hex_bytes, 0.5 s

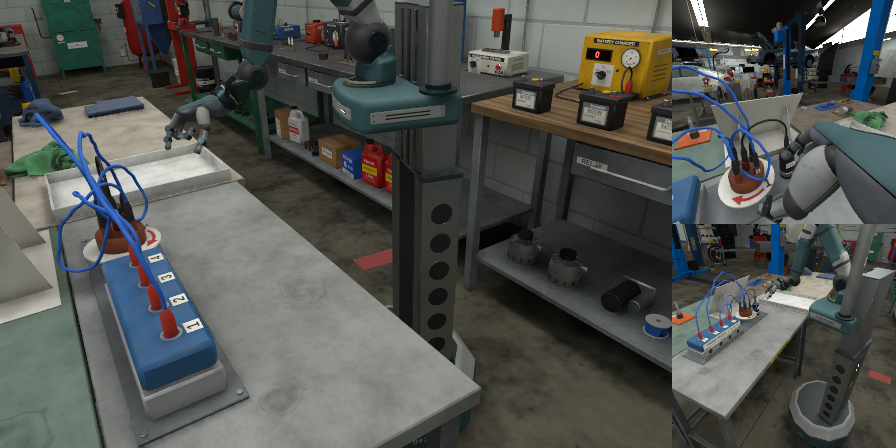R -369 343 1114, -25 73 -64, -95 -8 29, 39, tips 15 9 125, 15 84 125, 6 43 74. Base. Camera 1414, -2 45 89, 100 5 0

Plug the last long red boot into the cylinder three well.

9F25CB7AB8F17175ED962800800800800800800800800800800800800
